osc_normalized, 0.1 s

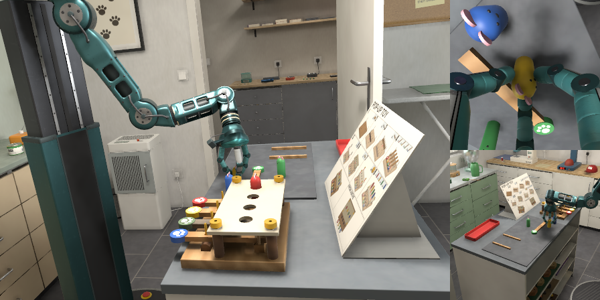R 436 228 59, 0 1 -100, -71 71 0, 25, tips 0 -22 151, 18 10 152, -17 10 151. Base. Camera 1058 -725 466, -55 79 -28, 83 54 -10

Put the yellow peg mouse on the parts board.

[0.000, 0.000, 0.000, 0.000, 0.000, 0.000, 0.63, 0.000, -0.013, 0.001, 0.005, 0.009, 0.001, -0.009, 0.002, 0.001, 0.000, 0.000, 0.000]
